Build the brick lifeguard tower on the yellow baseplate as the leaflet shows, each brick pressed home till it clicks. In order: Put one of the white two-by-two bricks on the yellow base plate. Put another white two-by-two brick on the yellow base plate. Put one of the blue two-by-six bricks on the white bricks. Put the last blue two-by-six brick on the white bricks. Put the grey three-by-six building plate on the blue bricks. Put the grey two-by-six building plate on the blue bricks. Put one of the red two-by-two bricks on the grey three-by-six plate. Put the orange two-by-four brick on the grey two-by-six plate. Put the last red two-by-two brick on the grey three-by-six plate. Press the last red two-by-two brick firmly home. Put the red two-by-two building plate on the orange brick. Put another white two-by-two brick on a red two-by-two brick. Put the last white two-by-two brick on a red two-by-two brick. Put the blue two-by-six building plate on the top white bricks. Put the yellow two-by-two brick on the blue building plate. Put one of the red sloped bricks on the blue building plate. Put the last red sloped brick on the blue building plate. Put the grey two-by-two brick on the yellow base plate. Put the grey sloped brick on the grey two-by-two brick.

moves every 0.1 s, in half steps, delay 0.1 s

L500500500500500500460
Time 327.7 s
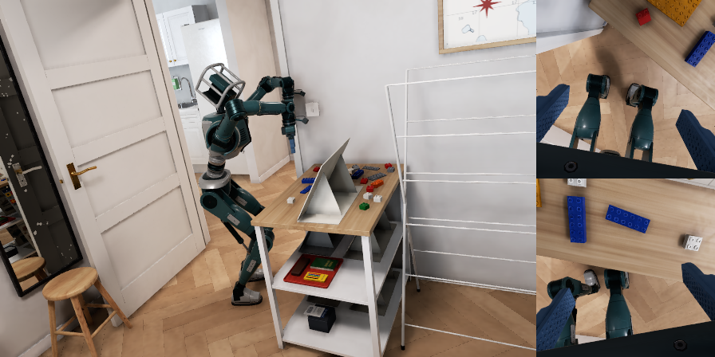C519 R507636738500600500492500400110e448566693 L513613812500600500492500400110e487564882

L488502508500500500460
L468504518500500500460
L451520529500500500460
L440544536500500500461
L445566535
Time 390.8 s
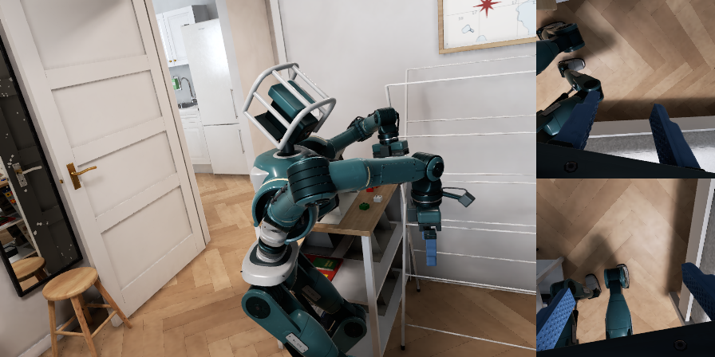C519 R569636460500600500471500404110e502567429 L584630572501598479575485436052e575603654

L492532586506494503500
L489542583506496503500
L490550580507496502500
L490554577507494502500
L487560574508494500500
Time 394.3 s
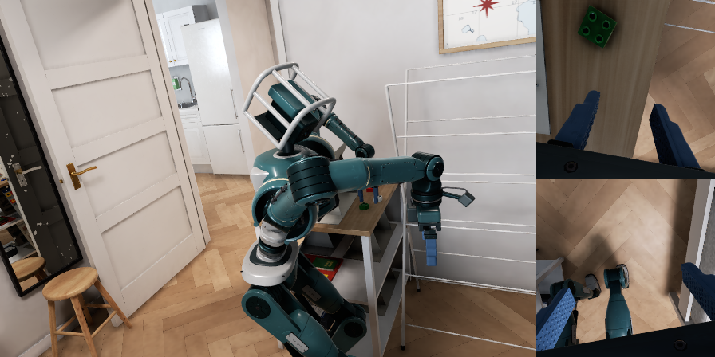C519 R570636460500600500471500404110e503566429 L574676632500600500583500445052e530573670

Le530452462
Le531452457
Le534454455
Le528466463
hold
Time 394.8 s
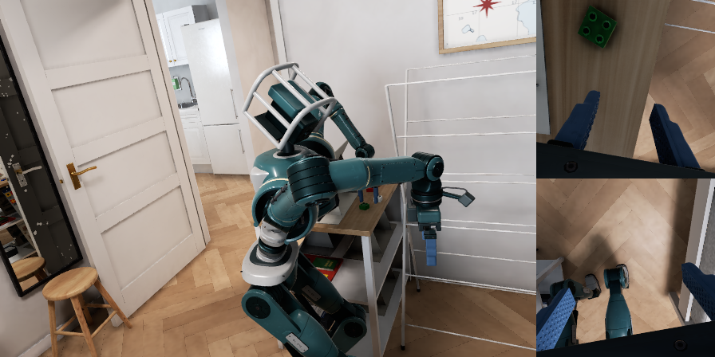C519 R570636460500600500471500404110e502567429 L574676632500600500583500445052e539560658

hold
hold
L512500522496502496500
L528500545493506493500
L534500567503502494500
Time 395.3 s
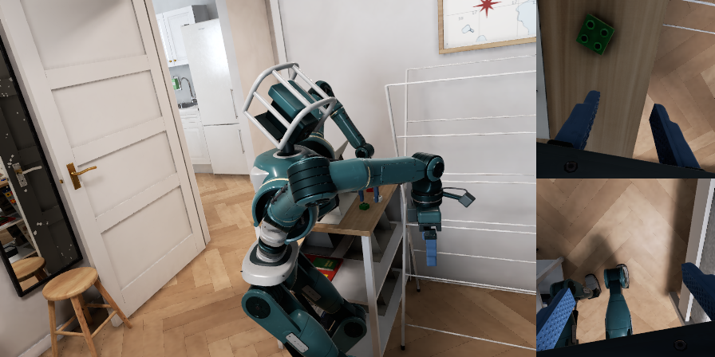C519 R570637460500600500471500404110e502567429 L576676635502600498583497444052e539559657

L532504576516496499500
L532508579515494502500e520508501
L534512575510494502500e515520511
L529516563503496503500
L525516551497498503500
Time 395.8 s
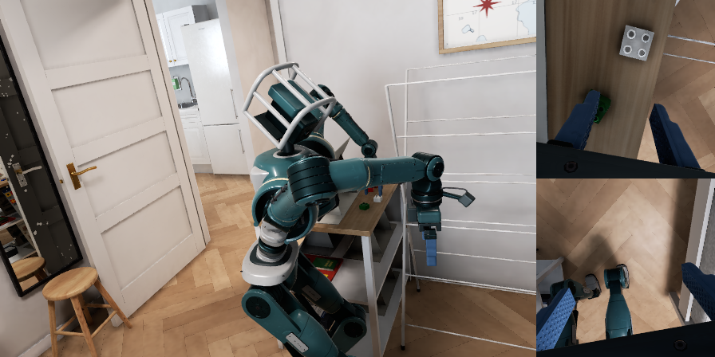C519 R570637460500600500471500404110e503566429 L585678655502600506584502447052e539563661

L522516539494500503500
L519514529496500501500
L511508517497500500500
hold
hold
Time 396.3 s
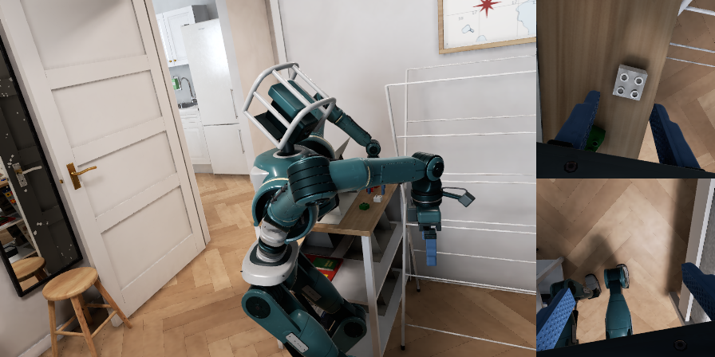C519 R570636460500600500471500404110e503566429 L590681663500600502585501447052e539572667

hold
L509508510497502500500
L516514520496502501500
L512512516496502501500
hold
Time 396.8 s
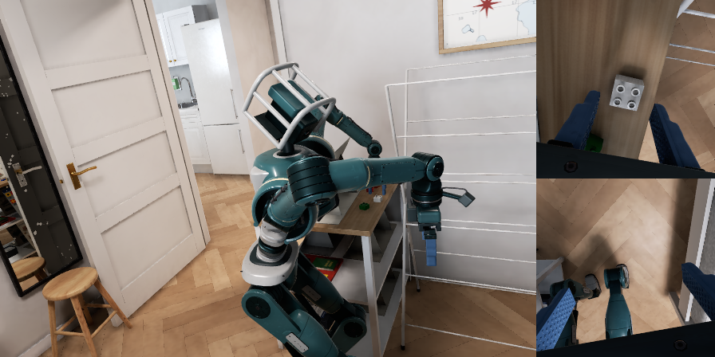C519 R570636460500600500471500404110e503566429 L592683665500600500584500446052e539575668

hold
hold
L499514501
L499526501
L499528501
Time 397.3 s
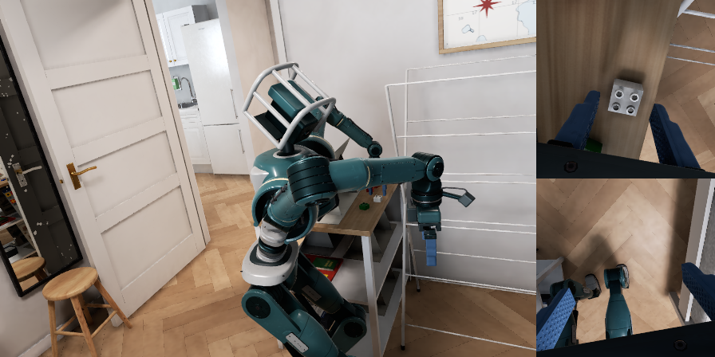C519 R569636460500600500471500404110e503566429 L592685666500600499584500445052e539576669

L500524500
L500516500
L500510500501498499460
L501504501501498499460
L500500500500500500460
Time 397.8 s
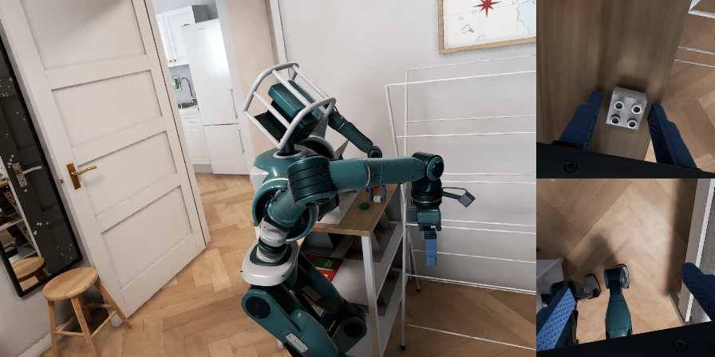C519 R569636460500600500471500404110e503566429 L592690666500600500584500446043e541580670

L500500500500502500461
L500500500
L500500500500500500500
L499496499
L496482493503498500500
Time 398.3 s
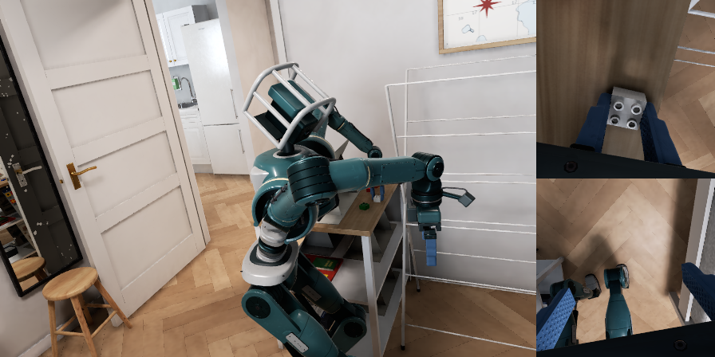C519 R569636460500600500471500404110e503566429 L592690666500600500584500446030e541580670

L489464483
L479456468507500499500
L473456456510500499500e499434463
L470462446507500499500
L470468441503500497500
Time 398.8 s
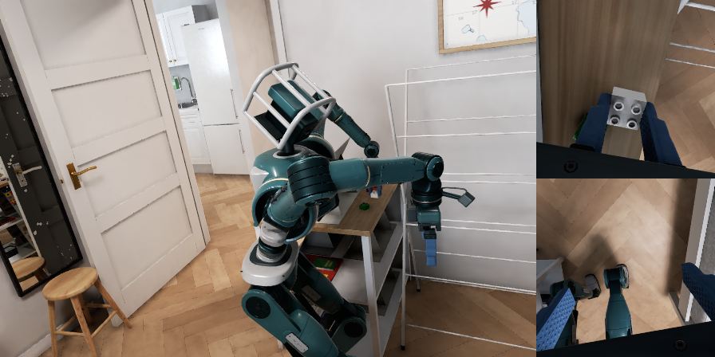C519 R569637460500600500471500404110e503566429 L587680658501600506584502446030e540569664

L471478437497502497500
L470488432492506497500
L469494428486506499500
L470496429484504501500
L470500438493498504500e512490486
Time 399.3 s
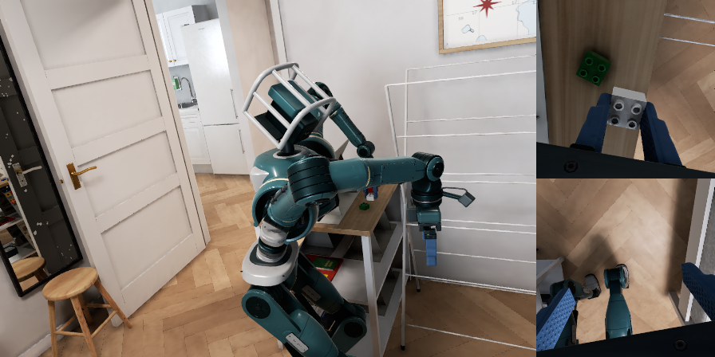C519 R569636460500600500471500404110e503567429 L578675640503600500582497443030e537560659

L474498451501492507500e528482474
L489478464503488506500e505486485
L505458471501482501500e473496506
L519452458500470500500e478510517
L529456440500460500500e505514512
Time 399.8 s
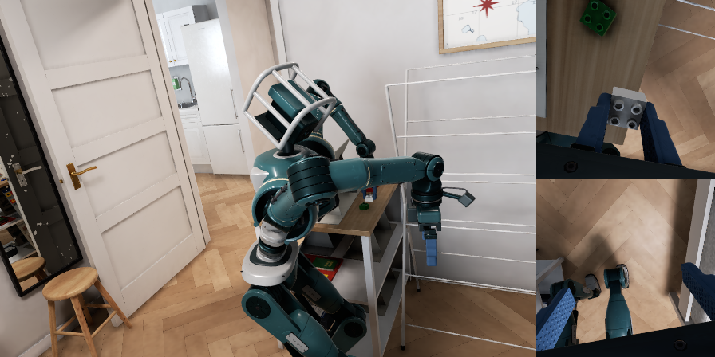C519 R569636460500600500471500404110e503567429 L575669628500600500589500454030e537557656

L540464428500452500500e537504490
L543474423500446500500e558496471
L541484421499448501500e568506473
L540494422497454500500e568506467
L532508435499466499500e564502457
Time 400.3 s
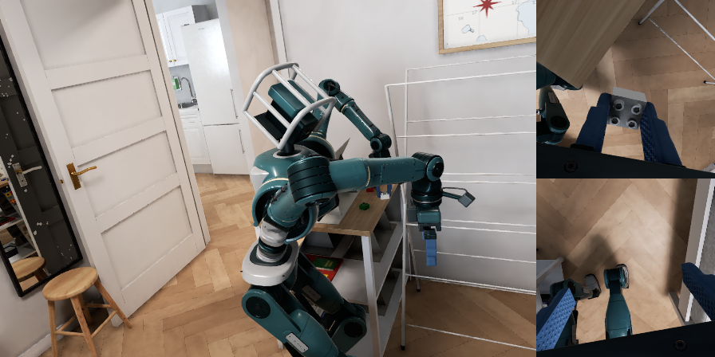C519 R569636460500600500471500404110e503566429 L585661607499600500600501498030e547558653

L525518450499478499500e555508463
L515514472499488499500e532510484
L506506492e510506496
hold
hold
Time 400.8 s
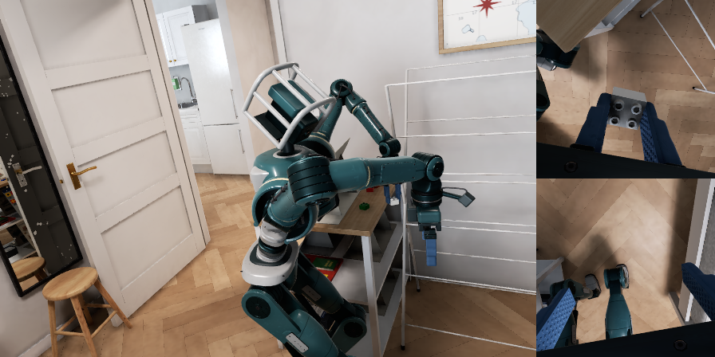C519 R569637460500600500471500404110e503566429 L590664598500600499599500513030e559560646

hold
B496500499
B491500496
B484499493
B478499490
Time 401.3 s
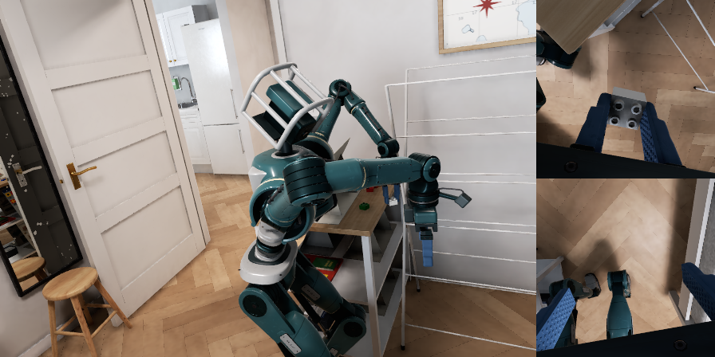C519 R566637460499600500470500405110e500567429 L588664598500600499599500512030e557560646

B471499488
B465499485
B460499482
B455499480
B449499478
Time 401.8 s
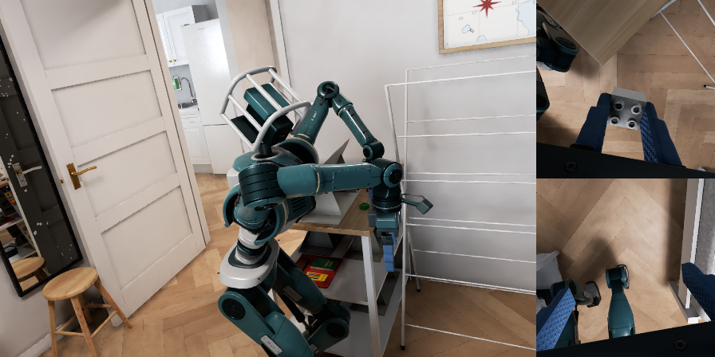C519 R544637460500600500465500406110e478567433 L573664598500600499600500506030e546560646

B445499476
B442499474
B438499473
B435499472
B433499471
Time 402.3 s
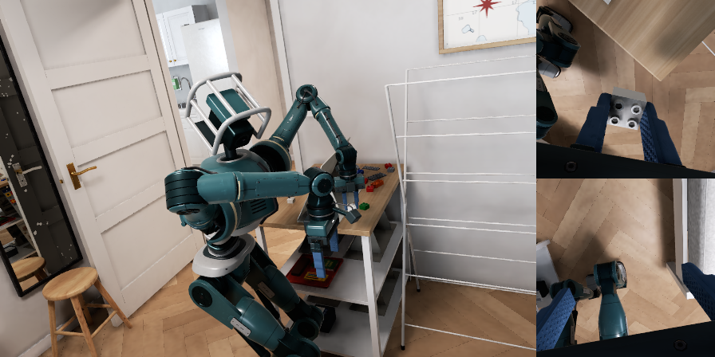C519 R504637465500600500456500410110e437567444 L546664599500600500600500496030e525560650

B430499469
B428499468
B428499468
B428499469
B429499469
